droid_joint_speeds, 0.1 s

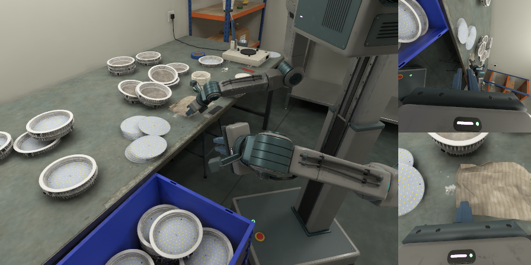R joints -11 7 96 -26 -59 -124, 467 -381 767, 45 -46 -77, -71 -71 0, 0. L joints -3 22 115 75 -80 -151, 462 172 1003, 24 -83 -51, 10 -50 86, 12. Torso joints 880. Camera 607 657 1412, -15 -79 -59, -98 19 -1

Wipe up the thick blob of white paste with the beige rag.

[-0.07, -0.11, 0.06, -0.11, 0.01, 0.00, 1.00, 0.01, 0.00, -0.01, 0.00, 0.00, 0.00, 0.89, -0.001]
